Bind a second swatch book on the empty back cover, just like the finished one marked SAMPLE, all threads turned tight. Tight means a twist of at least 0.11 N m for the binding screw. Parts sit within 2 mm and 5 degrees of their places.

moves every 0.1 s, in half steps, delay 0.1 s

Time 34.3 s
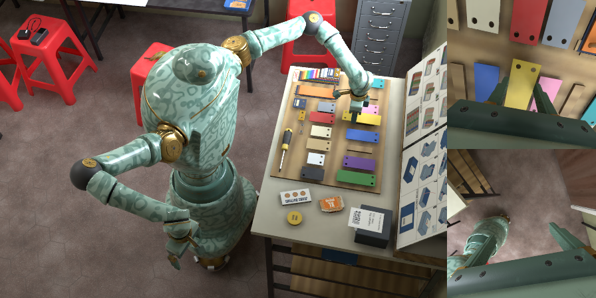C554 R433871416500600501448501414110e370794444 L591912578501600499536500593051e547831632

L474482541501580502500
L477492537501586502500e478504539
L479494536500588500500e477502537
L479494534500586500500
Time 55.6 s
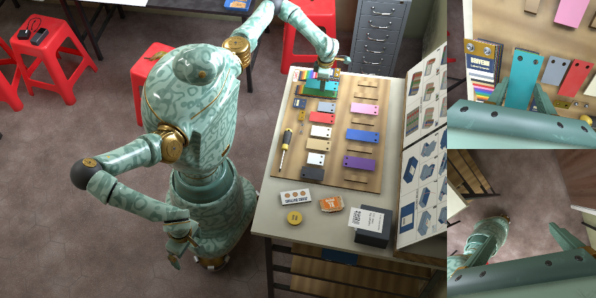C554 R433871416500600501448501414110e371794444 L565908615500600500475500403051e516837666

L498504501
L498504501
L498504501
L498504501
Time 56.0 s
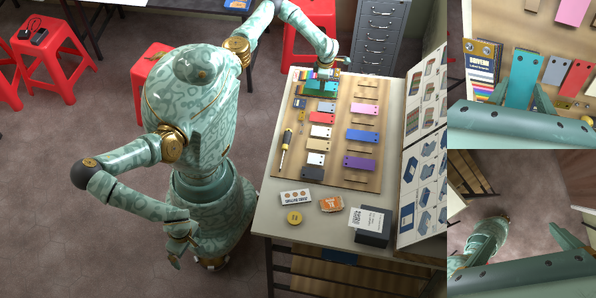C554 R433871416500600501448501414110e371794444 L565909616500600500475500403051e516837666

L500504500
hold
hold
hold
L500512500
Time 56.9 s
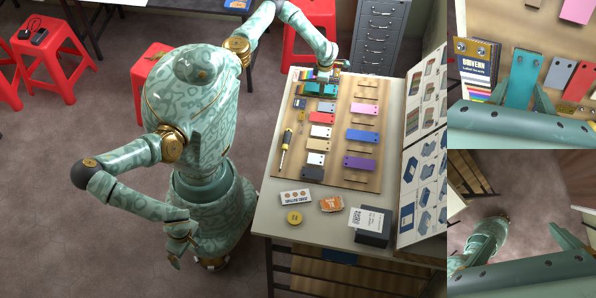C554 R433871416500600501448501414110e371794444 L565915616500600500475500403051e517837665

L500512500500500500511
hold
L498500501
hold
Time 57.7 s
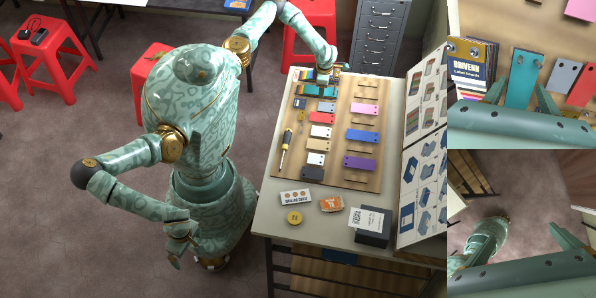C554 R433871416500600501448501414110e371794444 L565917616500600500475500403062e518837665

L515446476
L527436456
L539458434
L549486417e577494441
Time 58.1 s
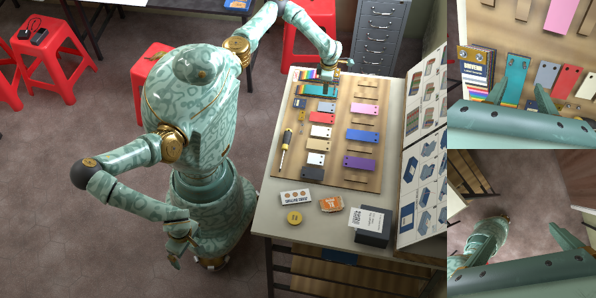C554 R433871416500600501448500414110e371794444 L570905607501600500475500403056e524837661

L554504410e581490427
L554508410e576490421
L554510410
L554510410
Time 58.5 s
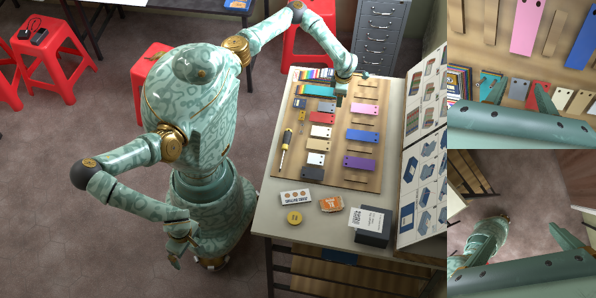C554 R433871416500600501448500414110e371794444 L582907587500600500475500403056e540835644

L555512407
L555512407
L554510410
L553510413
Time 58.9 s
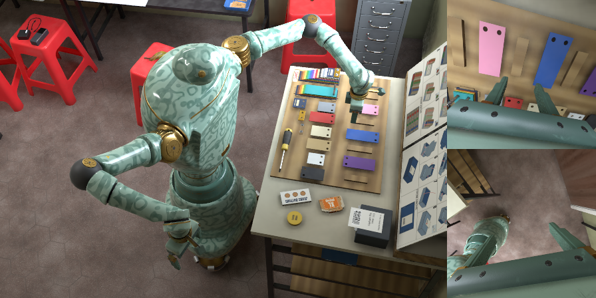C554 R433871416500600501448500414110e370794444 L594909567499600500475500403056e551837623

L545514424e523510406
L536516440e513510423
L522518465
L510520485
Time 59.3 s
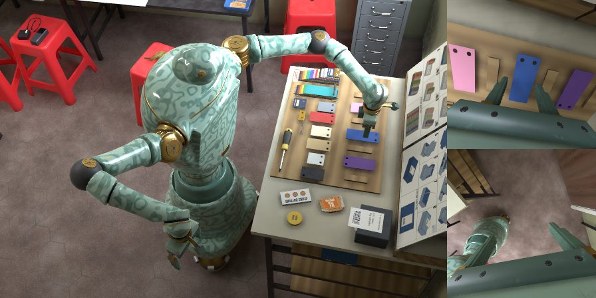C554 R433871416500600501448501414110e370794444 L602912554499600500475500403056e555839606

L505516497
L503510501
hold
hold
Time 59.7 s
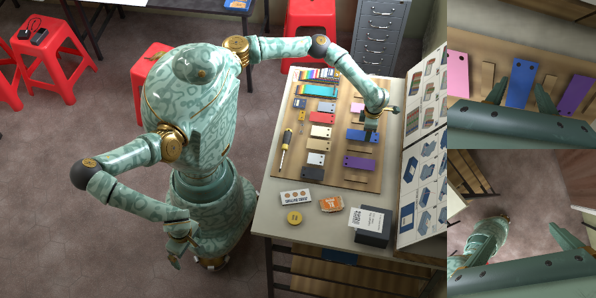C554 R433871416500600501448501414110e370794444 L603915553500600500475500403056e555841605

hold
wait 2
L498508501
L498516501
L498518501
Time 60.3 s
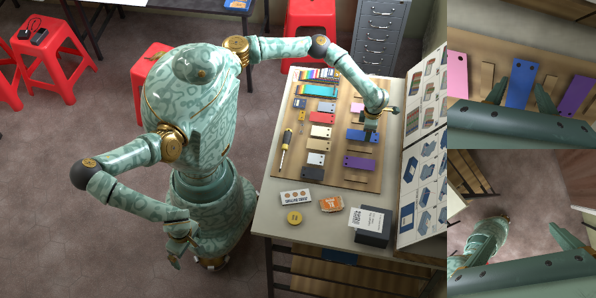C554 R433871416500600501448501414110e370794444 L602917553500600500475500403056e555842605

L498514501
L500510500
L500506500
L500504500
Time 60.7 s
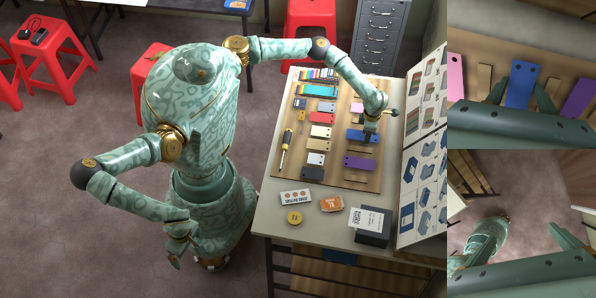C554 R433871416500600501448501414110e370794444 L602919553500600500475500403056e555843604

hold
hold
L498498501500500500486
hold
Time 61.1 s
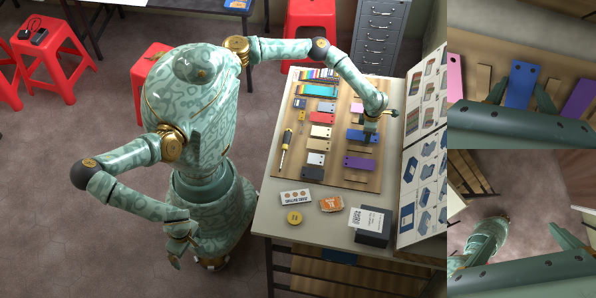C554 R433871416500600501448501414110e370794444 L602919553500600500475500403051e555843604

hold
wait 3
L498484505
L492468515
L475464543
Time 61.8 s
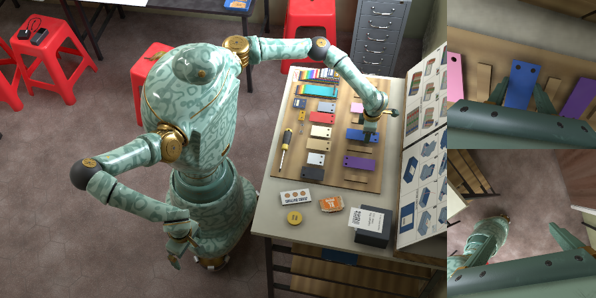C554 R433871416500600501448501414110e370794444 L602917554500600500475500403051e555842607

L459470572
L451476590e473474607
L447480596e465478605
L446482599e457486602
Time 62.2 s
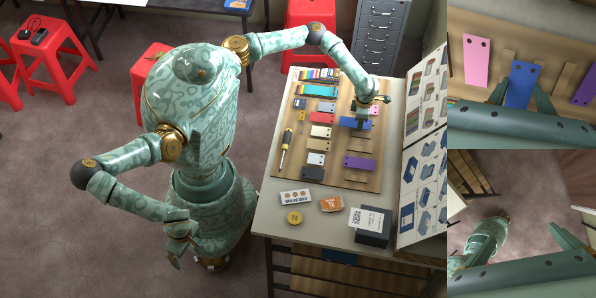C554 R433871416500600501448501414110e370794444 L595912567501600499475500403051e551838623

L446484599
L445486597
L445484597
L446484599
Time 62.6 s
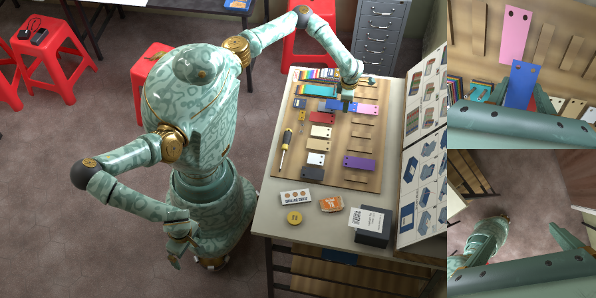C554 R433871416500600501448501414110e370794444 L582908591501600499475500403051e536836649

L449484595
L453488586
L461494571
L474506548
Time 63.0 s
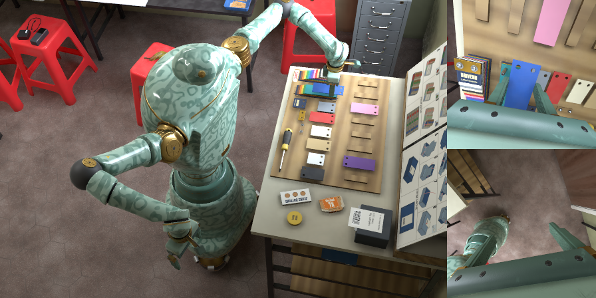C554 R433871416500600501448501414110e370794444 L571905610501600499475500403051e520837663

L487514523
L495514507
L499510503
hold
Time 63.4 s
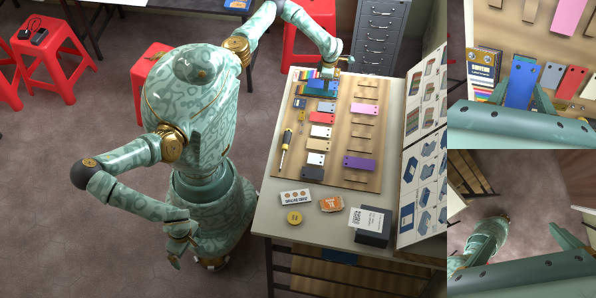C554 R433871416500600501448501414110e370794444 L569907614500600500475500403051e518837664

hold
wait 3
L500502500
hold
L498504501500498500500
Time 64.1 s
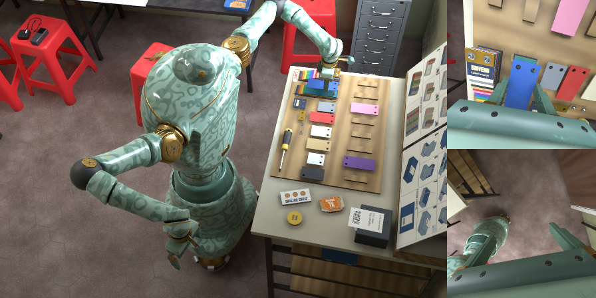C554 R433871416500600501448501414110e370794444 L569908615500600500475500403051e518837664

L498504501
L500504500
L500504500
hold
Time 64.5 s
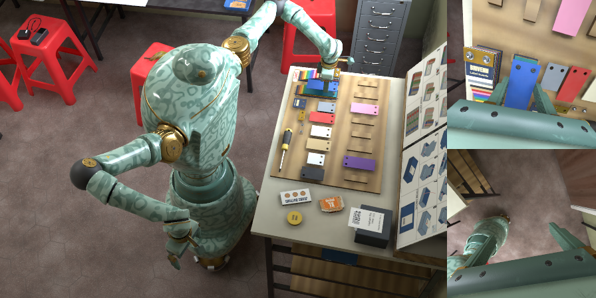C554 R433871416500600501448501414110e370794444 L569909615500600500476500403051e519837664

hold
hold
L500510500
L500522500
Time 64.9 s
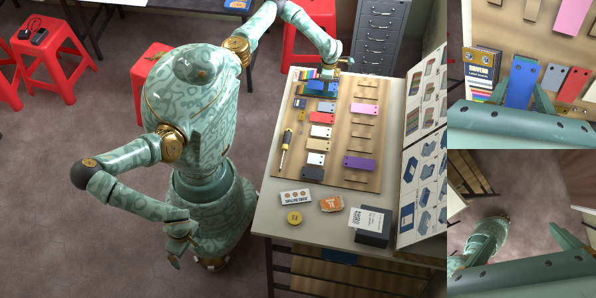C554 R433871416500600501448501414110e370794444 L569910615500600500476500403051e519837664

L498528501
L498528501
L500518500
L500510500500500500511
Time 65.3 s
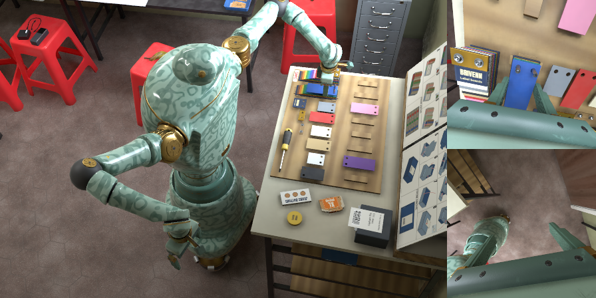C554 R433871416500600501448501414110e370794444 L569916615500600500476500403051e520837663

hold
hold
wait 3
L500484500
L501464497500500500494
